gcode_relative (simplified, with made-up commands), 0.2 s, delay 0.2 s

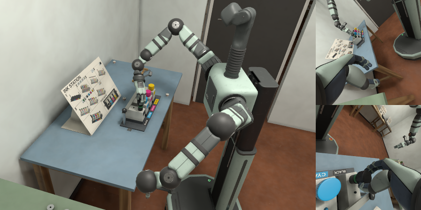R 458 -193 974, 12 3 -99, -25 97 0, 31, tips 12 18 104, 21 62 105, 5 62 105, -8 36 47. L 454 429 1011, 0 0 -100, 0 100 0, 39, tips 13 -14 105, 20 -65 105, 5 -65 105, -8 -34 56. Base. Camera 523 1042 1864, -11 -80 -59, -99 8 7

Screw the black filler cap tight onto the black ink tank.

T1 G91 G1 X0.7 Y-0.2 Z-4.3 A0.0 B0.0 C0.0 S16.5
T2 G91 G1 X0.0 Y0.0 Z0.0 A0.0 B0.0 C0.0 S38.2
